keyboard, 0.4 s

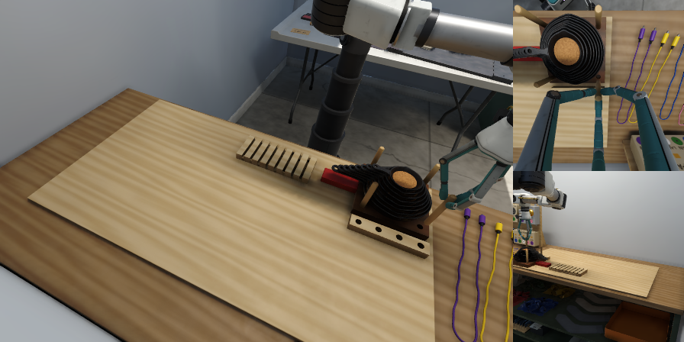R 448 435 340, 0 100 0, 58 0 -81, 10, tips 0 -11 199, 9 5 199, -10 6 199. Base. Camera 596, 4 73 68, 100 -6 0

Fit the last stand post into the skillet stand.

> d1 r1 w2 x10
